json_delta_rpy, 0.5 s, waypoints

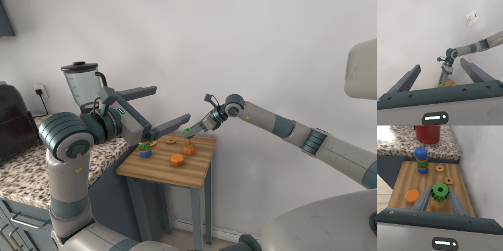R 737 135 967, 47 64 -61, 80 -59 0, 52. L 474 227 1210, 65 -76 -7, -71 -57 -42, 128. Base. Camera -34 251 1388, 89 -14 -44, -18 -98 -5

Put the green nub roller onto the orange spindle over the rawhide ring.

{"right": {"position": {"x": -0.1, "y": 0.0, "z": -42.0}, "rotation": {"roll": 0.1, "pitch": 0.0, "yaw": 0.1}, "grip": 0.55}, "base": {"forward": 0.1, "left": 0.0, "turn_left": 0.0}}
